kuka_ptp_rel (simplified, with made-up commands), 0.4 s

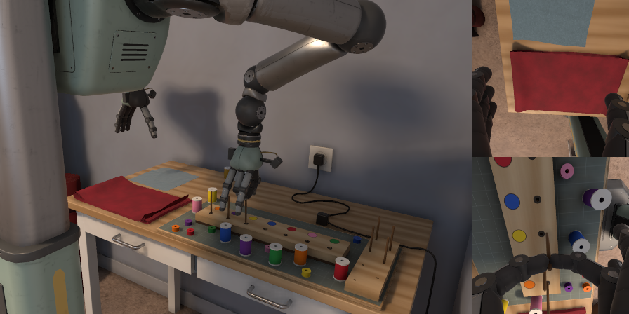R joints 82 37 -115 115 -66 -16 -15, 386 -171 113, -5 -1 -100, -100 -2 5, 0, tips 0 -10 128, 23 78 145, 0 7 130, -23 78 144. L joints 102 55 -120 108 -68 0 -128, 481 320 212, 0 0 -100, 0 -100 0, 126, tips 0 76 145, 23 -74 147, 0 -74 147, -23 -74 147. Torso joints 825. Base. Camera -423 -633 501, 82 50 -28, 53 -85 3

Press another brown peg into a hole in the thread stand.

R: PTP_REL {A1 -0.06, A2 -0.44, A3 0.13, A4 -0.15, A5 -0.14, A6 0.06, A7 0.34}
L: PTP_REL {A1 -0.03, A2 0.02, A3 -0.02, A4 -0.11, A5 0.04, A6 0.04, A7 -0.12}
